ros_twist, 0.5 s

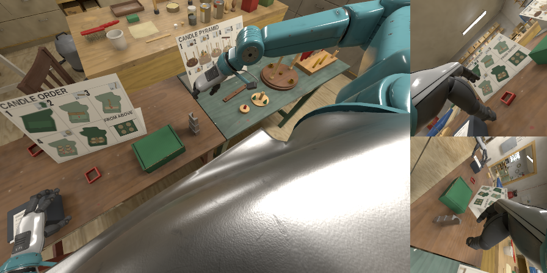R 400 -249 251, 34 -9 -94, 26 97 0, 29, tips 15 17 124, 15 77 125, 6 44 75. L 351 350 142, 60 -11 -79, -76 21 -61, 89, tips 15 5 124, 21 -98 127, 4 -100 125. Base. Camera 80 -36 650, 38 -26 -89, -56 -83 0

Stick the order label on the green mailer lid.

right_twist: {linear: {x: 0.000, y: 0.000, z: 0.000}, angular: {x: 0.00, y: 0.00, z: 0.00}}
right_gripper: {position: 0.029}
right_thumb: {thumb_x: 0.000, thumb_y: 0.000, thumb_z: 0.000}
right_index: {index_x: 0.000, index_y: 0.000, index_z: 0.000}
right_middle: {middle_x: 0.000, middle_y: 0.000, middle_z: 0.000}
left_twist: {linear: {x: -0.063, y: 0.166, z: 0.022}, angular: {x: -0.10, y: -0.36, z: 0.17}}
left_gripper: {position: 0.045}
left_thumb: {thumb_x: 0.000, thumb_y: -0.035, thumb_z: 0.000}
left_index: {index_x: 0.000, index_y: 0.031, index_z: 0.000}
left_middle: {middle_x: 0.000, middle_y: 0.036, middle_z: 0.000}
cmd_vel: {linear: {x: 0.000, y: 0.000}, angular: {z: 0.000}}
